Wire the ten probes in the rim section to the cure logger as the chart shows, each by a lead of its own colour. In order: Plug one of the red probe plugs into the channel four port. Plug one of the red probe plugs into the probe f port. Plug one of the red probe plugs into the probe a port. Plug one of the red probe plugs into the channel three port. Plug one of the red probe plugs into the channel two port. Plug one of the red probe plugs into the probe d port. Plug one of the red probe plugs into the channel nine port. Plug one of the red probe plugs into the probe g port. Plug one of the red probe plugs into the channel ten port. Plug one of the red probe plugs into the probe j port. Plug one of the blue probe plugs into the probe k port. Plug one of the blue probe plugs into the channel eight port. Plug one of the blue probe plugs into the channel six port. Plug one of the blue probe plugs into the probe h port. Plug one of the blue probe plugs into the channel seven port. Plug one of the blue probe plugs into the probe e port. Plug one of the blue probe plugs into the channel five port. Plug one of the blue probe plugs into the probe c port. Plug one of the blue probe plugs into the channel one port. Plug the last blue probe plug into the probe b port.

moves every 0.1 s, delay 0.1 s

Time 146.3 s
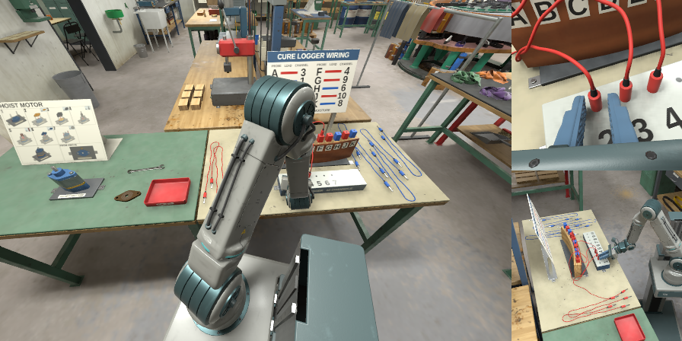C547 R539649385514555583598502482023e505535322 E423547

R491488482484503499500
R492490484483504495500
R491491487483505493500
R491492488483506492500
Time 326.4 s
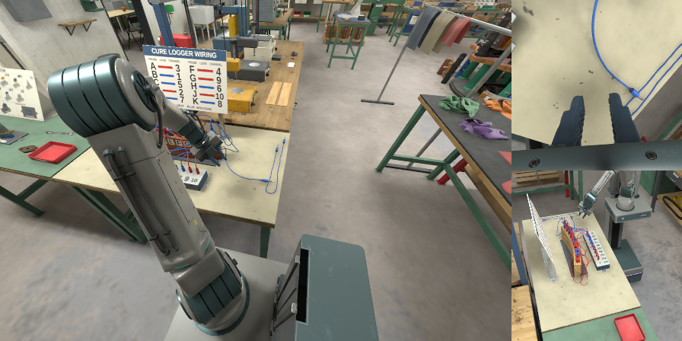C547 R467632392544589509569460561029e448528316 E423547

R549494500485489493500
R548494500485489494500
R548494501485489494500
R548498502486489493500
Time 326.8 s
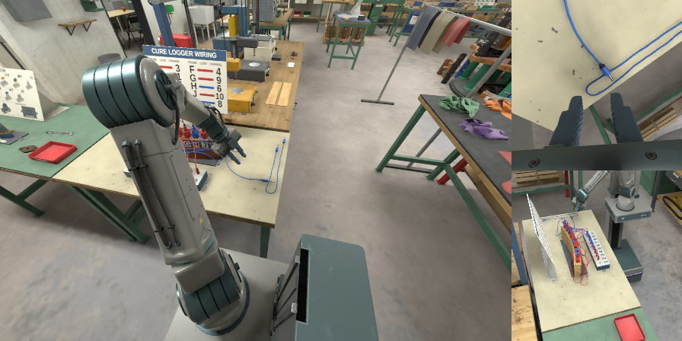C547 R488629392551586497554470579029e454530322 E423547

R546506501486488493500
R539518501486487494500
R530530500486487494500
R519539500487488493500
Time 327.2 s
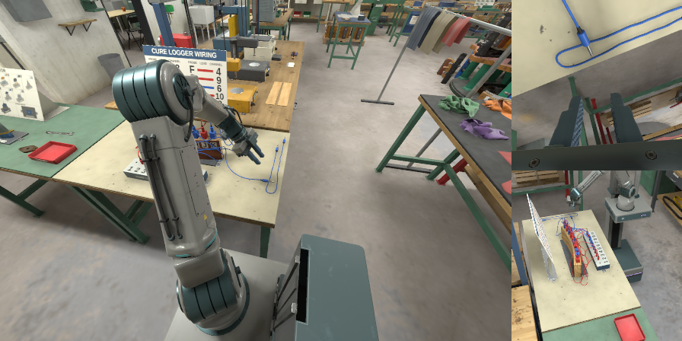C547 R506634393560579490537484592029e455536332 E423547

R508542500488488494500
R502538500490490495500
R500530500493493497500
R500520500496496498500
